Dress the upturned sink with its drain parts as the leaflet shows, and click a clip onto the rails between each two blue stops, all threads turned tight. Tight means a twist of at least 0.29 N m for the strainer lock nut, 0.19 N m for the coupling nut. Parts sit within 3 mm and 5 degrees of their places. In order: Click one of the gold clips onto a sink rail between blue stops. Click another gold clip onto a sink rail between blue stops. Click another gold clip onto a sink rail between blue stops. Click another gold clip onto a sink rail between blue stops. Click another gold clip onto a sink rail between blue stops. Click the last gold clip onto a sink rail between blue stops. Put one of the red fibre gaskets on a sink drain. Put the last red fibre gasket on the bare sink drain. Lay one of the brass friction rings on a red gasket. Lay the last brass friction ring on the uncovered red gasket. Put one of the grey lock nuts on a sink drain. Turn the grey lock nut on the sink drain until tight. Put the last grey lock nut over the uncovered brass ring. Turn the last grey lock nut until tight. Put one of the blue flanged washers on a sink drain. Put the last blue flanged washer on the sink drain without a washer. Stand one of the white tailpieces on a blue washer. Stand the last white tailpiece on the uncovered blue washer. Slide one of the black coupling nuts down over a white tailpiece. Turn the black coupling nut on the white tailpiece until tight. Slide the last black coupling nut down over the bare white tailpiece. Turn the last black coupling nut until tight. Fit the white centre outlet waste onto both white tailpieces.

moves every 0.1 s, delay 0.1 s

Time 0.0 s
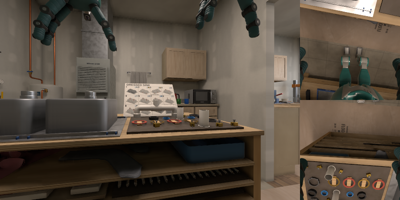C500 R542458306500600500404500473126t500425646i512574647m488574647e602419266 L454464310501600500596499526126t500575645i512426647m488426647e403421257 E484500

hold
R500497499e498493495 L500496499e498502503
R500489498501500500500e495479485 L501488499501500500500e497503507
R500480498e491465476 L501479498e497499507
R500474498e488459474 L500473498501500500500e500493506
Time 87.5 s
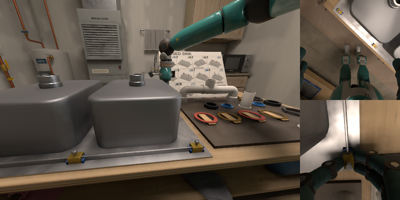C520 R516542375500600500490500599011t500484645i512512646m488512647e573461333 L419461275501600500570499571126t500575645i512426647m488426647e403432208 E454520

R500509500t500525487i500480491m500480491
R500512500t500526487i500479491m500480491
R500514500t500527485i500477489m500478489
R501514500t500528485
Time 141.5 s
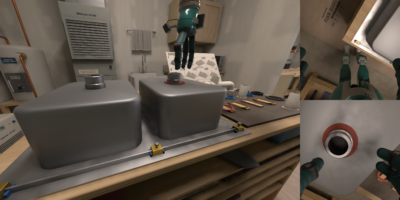C520 R528500342499600500555500583080t500451646i512548647m488548647e596445317 L419461275501600500570499571126t500575645i512426647m488426647e403432208 E454520

R555511507e525474459
R556517507e521479462
R554523507e515484467
R552530506
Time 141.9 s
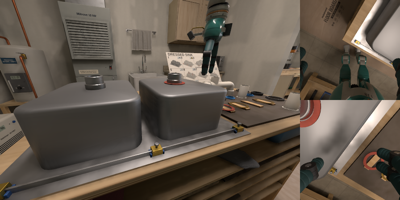C520 R552506345500600500556500583080t500451646i512548647m488548647e606434300 L419461275501600500570499571126t500575645i512426647m488426647e403432208 E454520

R547536506
R540539506
R533541504
R524536503
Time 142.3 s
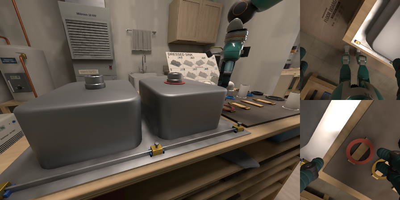C520 R572522347500600500556500583080t500451646i512548647m488548647e609430292 L419461275501600500570499571126t500575645i512426647m488426647e403431208 E454520

R516529502500500500500
R508521501
R503513500
R500506500
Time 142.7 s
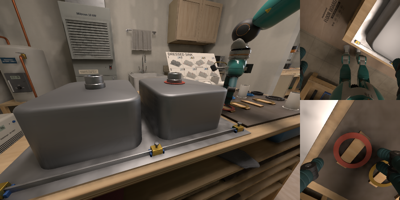C520 R578534348500600499555501583080t500451646i512548647m488548647e608432295 L419461275501600500570499571126t500575645i512426647m488426647e403432208 E454520

hold
hold
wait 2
R500502501
R500505502501500500500
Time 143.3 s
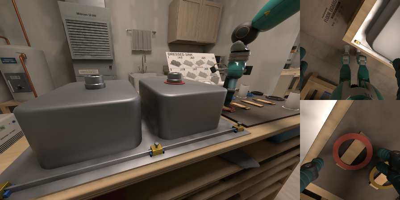C520 R578535348500600500555500583080t500451646i512548647m488548647e608432296 L419461275501600500570499571126t500575645i512426647m488426647e403432208 E454520

R500510502
R499513502501500499500
R500514502
R500512501
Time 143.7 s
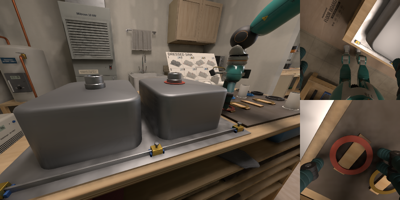C520 R578539349501600501555499583080t500451646i512548647m488548647e607434299 L419461275501600500570499571126t500575645i512426647m488426647e403432208 E454520

R500508500
R500504500
hold
hold
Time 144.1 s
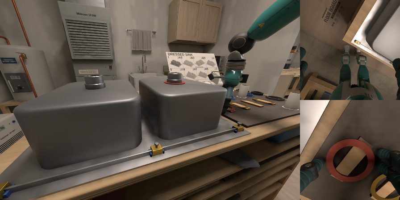C520 R578542349501600501555498583080t500451646i512548647m488548647e607435301 L419461275501600500570499571126t500575645i512426647m488426647e403432208 E454520

Rt500506500i500495500m500495500
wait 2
Rt500501500i500499500m500499500
Rt500505500i500497500m500497500
Rt500507500i500495500m500495500
Rt500508500
Rt500507500i500494500m500494500
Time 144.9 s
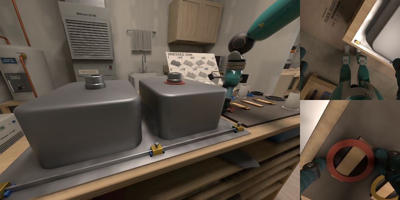C520 R578542349501600501555498583071t500456645i512543647m488544647e607435301 L419461275501600500570499571126t500575645i512426647m488426647e403432208 E454520

Rt500507500m500493500
Rm500494500
Rt500505500i500497500m500496500
Rt500504500i500498500m500497500
R500501499t500503500i500499500
R500500499t500502500m500498500
R501499499
Ri500499500
R500498500
hold
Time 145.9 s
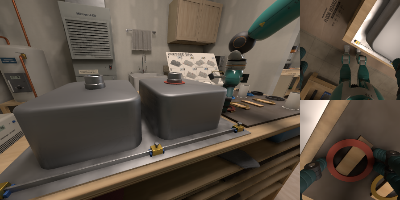C520 R578542349501600501555498583068t500457646i512542647m488543647e607435300 L419461275501600500570499571126t500575645i512426647m488426647e403432208 E454520

R500499500
hold
hold
R500498500
R500496500
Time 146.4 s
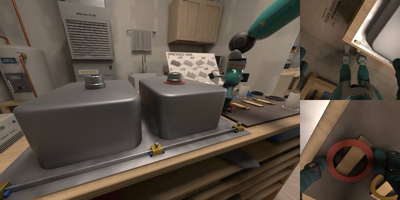C520 R578541349501600501555498583068t500457646i512542647m488543647e607434300 L419461275501600500570499571126t500575645i512426647m488426647e403432208 E454520

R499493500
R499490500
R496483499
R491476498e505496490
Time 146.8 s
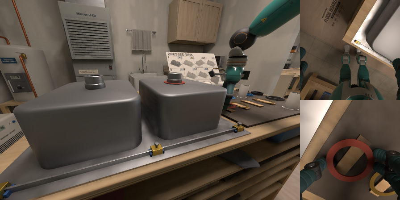C520 R578538349501600501555498583068t500457646i512542647m488543647e607433298 L419461275501600500570499571126t500575645i512426647m488426647e403432208 E454520

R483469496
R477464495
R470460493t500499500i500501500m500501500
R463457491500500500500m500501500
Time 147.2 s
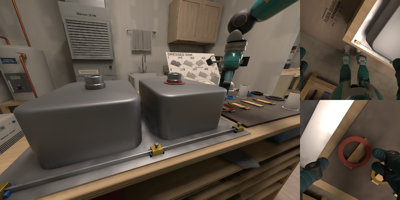C520 R571525347501600501555498583066t500458646i512541647m488541647e609431294 L419461275501600500570499571126t500575645i512426647m488426647e403432208 E454520

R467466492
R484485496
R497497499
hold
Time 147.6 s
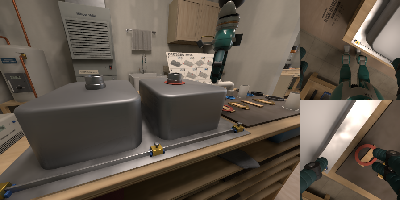C520 R558512345501600502555498583068t500457646i512542647m488542647e608430294 L419461275501600500570499571126t500575645i512426647m488426647e403432208 E454520

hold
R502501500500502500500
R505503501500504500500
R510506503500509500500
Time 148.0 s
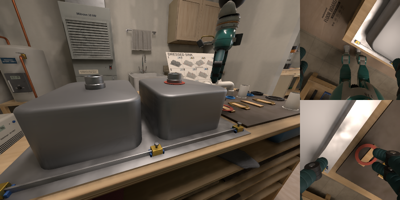C520 R559512345501600501556498583068t500457646i512542647m488542647e608430294 L419461275501600500570499571126t500575645i512426647m488426647e403432208 E454520

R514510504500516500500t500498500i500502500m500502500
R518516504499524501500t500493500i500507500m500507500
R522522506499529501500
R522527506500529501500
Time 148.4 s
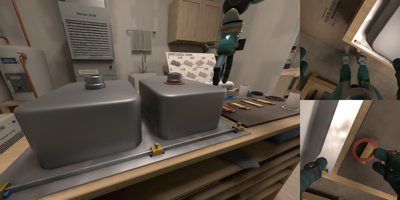C520 R565516346500600501574499567071t500455646i512544647m488544647e608429293 L419461275501600500570499571126t500575645i512426647m488426647e403432208 E454520

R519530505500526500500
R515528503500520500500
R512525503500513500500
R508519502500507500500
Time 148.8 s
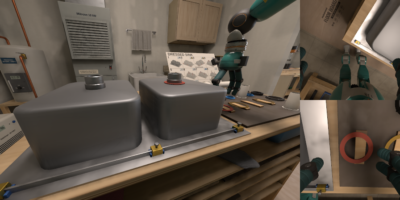C520 R573529348500600500594500534081t500450646i512548647m488548647e607430295 L419461275501600500570499571126t500575645i512426647m488426647e403432208 E454520

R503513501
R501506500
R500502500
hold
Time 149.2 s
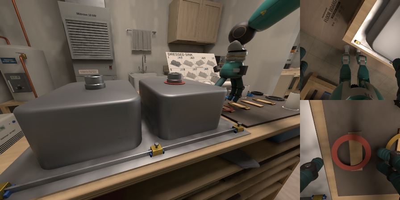C520 R575535349500600500596500528081t500450646i512549647m488548647e606431298 L419461275501600500570499571126t500575645i512426647m488426647e403432208 E454520

hold
R500502500
R500505500
R500511500500500499500
R500514500
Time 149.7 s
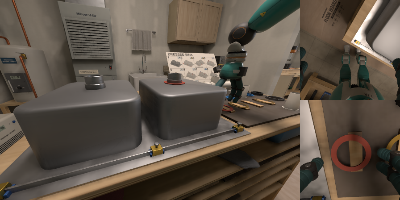C520 R576536348500600500596500528081t500450646i512549647m488548647e606432298 L419461275501600500570499571126t500575645i512426647m488426647e403432208 E454520

R500514500
R500512500
R500508500
R501504500
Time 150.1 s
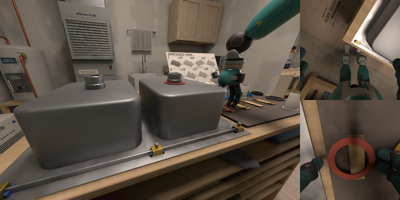C520 R575542348501600500596499528081t500450646i512549647m488548647e605434302 L419461275501600500570499571126t500575645i512426647m488426647e403432208 E454520

hold
R500503500500500500500
hold
Rt500505500i500496500m500496500
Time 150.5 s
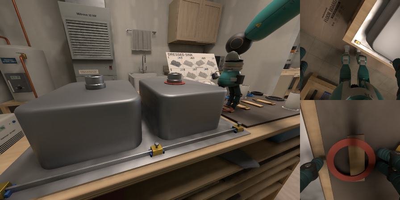C520 R576542349502600501596498528081t500450646i512548647m488548647e605434302 L419461275501600500570499571126t500575645i512426647m488426647e403432208 E454520

Rt500506500i500495500m500495500
Ri500495500m500495500
Ri500495500m500495500
hold
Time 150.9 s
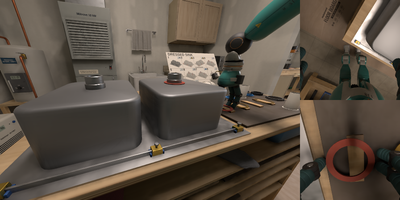C520 R576542349502600501596497528074t500455646i512547646m488547646e605434302 L419461275501600500570499571126t500575645i512426647m488426647e403432208 E454520

Ri500497501
Rt500505499i500493500m500493500
Rt500506499m500493500
Ri500492500m500493500
Rt500505500i500493500m500492500
Rt500504500i500494500m500493500
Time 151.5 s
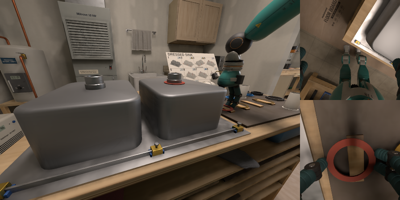C520 R576542349502600501596497528068t500458645i512543646m488544646e605434302 L419461275501600500570499571126t500575645i512426647m488426647e403432208 E454520

R499502499t500503500i500495500m500494500
Rt500502500i500496500m500495500
Rt500501500i500497500m500496500
R499501499
Rt500501500i500498500
R499500499t500501500
R499499499m500497500
R500498499
hold
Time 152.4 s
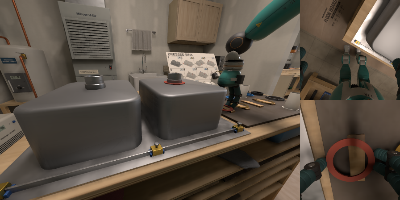C520 R576542348502600500596498528069t500457645i512543646m488543646e605434302 L419461275501600500570499571126t500575645i512426647m488426647e403432208 E454520

R500499500m500497500
hold
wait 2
R500499500
R501498500
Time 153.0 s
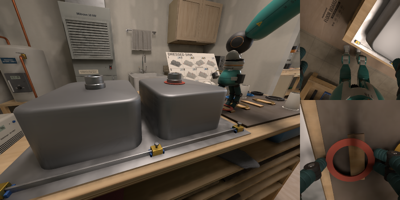C520 R576542348501600500596499528069t500457645i512543646m488543646e605434301 L419461275501600500570499571126t500575645i512426647m488426647e403432208 E454520

R501496500
R501496500
R501497500
R501498501
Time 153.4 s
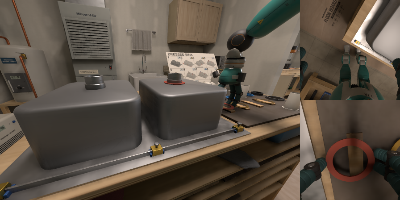C520 R576540348501600500596499528069t500457645i512543646m488543646e605433301 L419461275501600500570499571126t500575645i512426647m488426647e403432208 E454520

hold
R500499500
hold
R500500500
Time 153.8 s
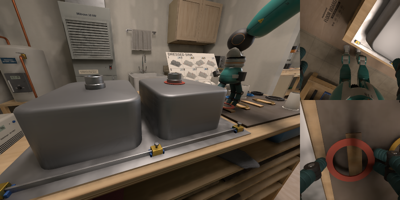C520 R576540348501600500596499528069t500457645i512543646m488543646e605433300 L419461275501600500570499571126t500575645i512426647m488426647e403432208 E454520

hold
R500499500
R500496500
R498491500
R496485501e504498494
R491477501e504497492
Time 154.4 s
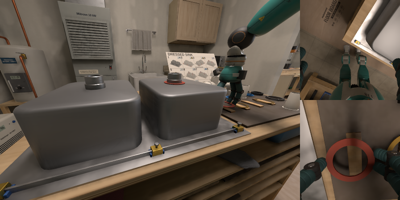C520 R576538349501600500596499528069t500457645i512543646m488543646e605432299 L419461275501600500570499571126t500575645i512426647m488426647e403432208 E454520

R485469502e502496492
R477461503e501496495
R469455504e500498499
R462455503e498503507
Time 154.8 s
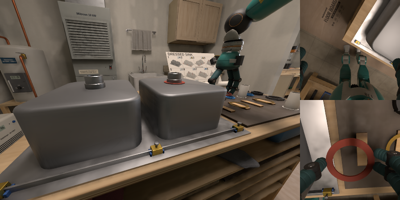C520 R569524350501600500596499528069t500457645i512543646m488543646e607430296 L419461275501600500570499571126t500575645i512426647m488426647e403432208 E454520

R456461502
R450466502
R446473500
R442480497
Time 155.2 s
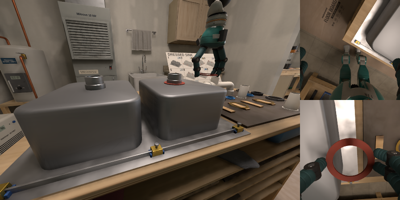C520 R550507351501600500596499528069t500457645i512543646m488543646e604434303 L419461275501600500570499571126t500575645i512426647m488426647e403432208 E454520

R439486495
R438492493
R438496490500500501500
R438498486e449529533
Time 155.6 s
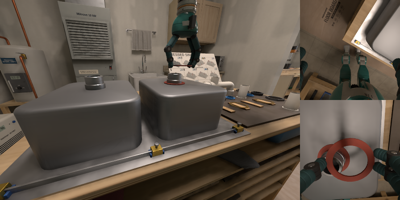C520 R523500349501600500596499528069t500457645i512543646m488543646e591450322 L419461275501600500570499571126t500575645i512426647m488426647e403432208 E454520

R438498483e443522527
R438498479e442514520
R439499477500500501500e443504513
R441499474e445495507
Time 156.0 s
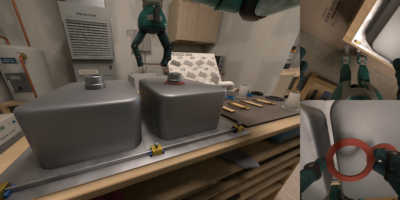C520 R496499342501600500596499528069t500456645i512543646m488543646e567460334 L419461275501600500570499571126t500575645i512426647m488426647e403432208 E454520

R443500472e445495503
R447501472e448499499
R453504472499500501500e454498496
R463506477e466494494
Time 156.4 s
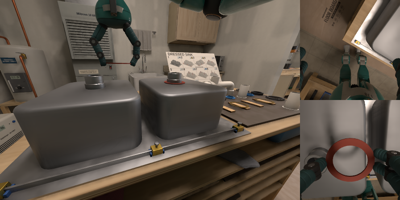C520 R470498330501600500596499528069t500456645i512543646m488543646e542459336 L419461275501600500570499571126t500575645i512426647m488426647e403431208 E454520

R474508483e476497495
R485508490
R494509496
R498504499
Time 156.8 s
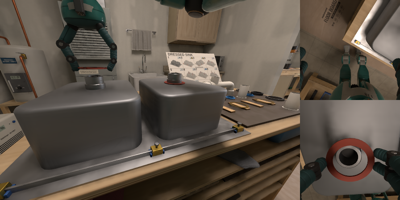C520 R458502323500600500596500528069t500456645i512543646m488543646e530458334 L419461275501600500570499571126t500575645i512426647m488426647e403432208 E454520

R500501500
hold
hold
R500502500
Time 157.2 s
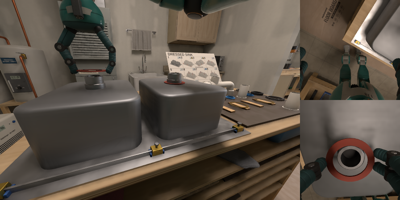C520 R457503322500600500596500528069t500456645i512543646m488543646e530458334 L419461275501600500570499571126t500575645i512426647m488426647e403432208 E454520

R501504500
R501507500
R501510500
R500512499
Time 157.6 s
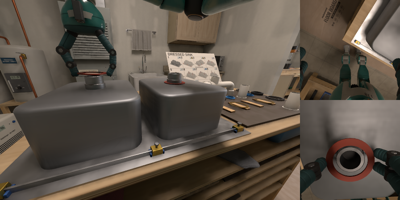C520 R457505322500600500596500528069t500456645i512543646m488543646e530459334 L419461275501600500570499571126t500575645i512426647m488426647e403432208 E454520

R500512500
R500511500
R500509500
R500507500
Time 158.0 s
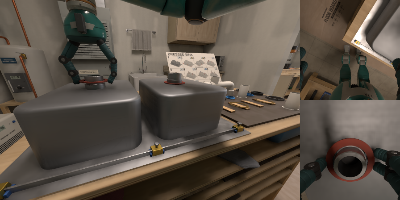C520 R457510322500600500596500528069t500456645i512543646m488543646e530462334 L419461275501600500570499571126t500575645i512426647m488426647e403432208 E454520

R500505500t500501500m500498500
Ri500499500m500499500
Rt500499500i500501500m500501500
Rt500498500i500503500m500502500
Rt500496500i500504500m500504500
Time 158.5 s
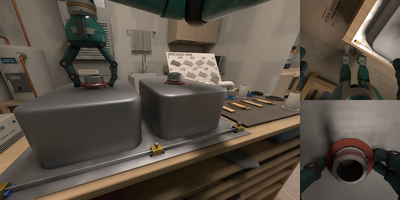C520 R458512322500600500596500528070t500456645i512543646m488543646e531463335 L419461275501600500570499571126t500575645i512426647m488426647e403432208 E454520

Rt500495500i500505500m500505500
Ri500504500
hold
hold
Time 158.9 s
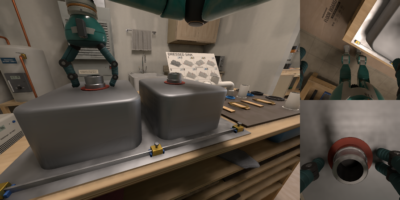C520 R457512322500600500596500528079t500451645i512548646m488548646e531463335 L419461275501600500570499571126t500575645i512426647m488426647e403432208 E454520

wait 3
R500495500
R500490500
R500483500
R501478500
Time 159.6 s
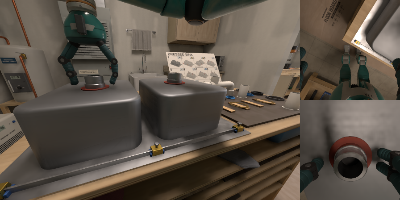C520 R457510322500600500596500528080t500451645i512548646m488548646e530462334 L419461275501600500570499571126t500575645i512426647m488426647e403432208 E454520

R500480500
R500487500
R500494500
hold
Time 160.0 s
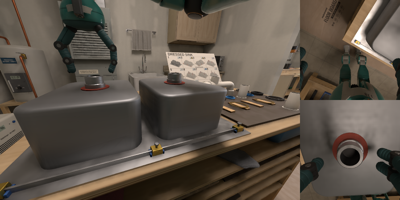C520 R458502322500600500596500528080t500451645i512548646m488548646e530458334 L419461275501600500570499571126t500575645i512426647m488426647e403432208 E454520

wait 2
Rt500496501i500504501m500504501
Rt500487502i500512502m500512502
Rt500480501i500520501m500520501
Rt500482500i500521499m500521499
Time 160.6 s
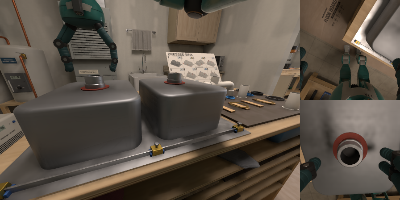C520 R458501322500600500596500528096t500443647i512556648m488556648e530458334 L419461275501600500570499571126t500575645i512426647m488426647e403432208 E454520

Rt500486498
hold
hold
hold
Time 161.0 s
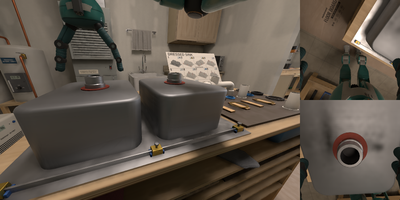C520 R458501322500600500596500528126t500426646i512573647m488573647e530458334 L419461275501600500570499571126t500575645i512426647m488426647e403432208 E454520

R505499501t500505500i500495500m500495500
R512498503t500513500i500488500m500488500
R523496506i500488500m500488500
R534496509t500510500i500489500m500489500
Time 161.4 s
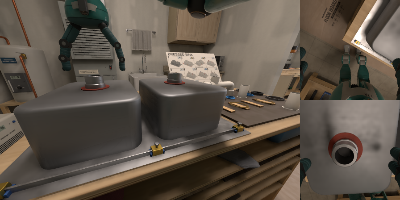C520 R461501323500600500596500528114t500434646i512565647m488565647e532458334 L419461275501600500570499571126t500575645i512426647m488426647e403432208 E454520

R546496512t500507500i500489500m500489500
R555497514t500505500i500488500m500488500
R560498514t500505500i500489500m500489500
R561500515500500499500t500506499i500489497m500489497
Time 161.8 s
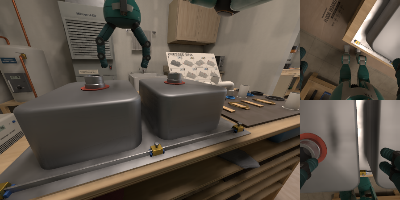C520 R483499328499600500596501528092t500443646i512552647m488552647e552456336 L419461275501600500570499571126t500575645i512426647m488426647e403432208 E454520

R561500515t500508500i500489493m500489493
R560500515t500508500i500494497m500494497
R560500515t500509498i500496495m500496495
R561500515501500499500t500509495
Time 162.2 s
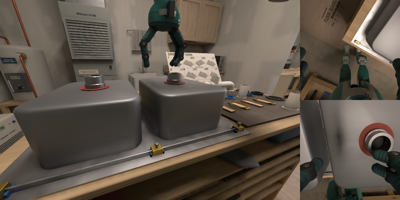C520 R510499335500600500596500528072t500451646i512540642m488540642e580451328 L419461275501600500570499571126t500575645i512426647m488426647e403432208 E454520

R561501515t500505498i500497499m500497499
R560502515t500517500i500487497m500487497
R560505516t500504497i500499500m500499500e533481457
R559509516t500512496i500493498m500493498e527486461
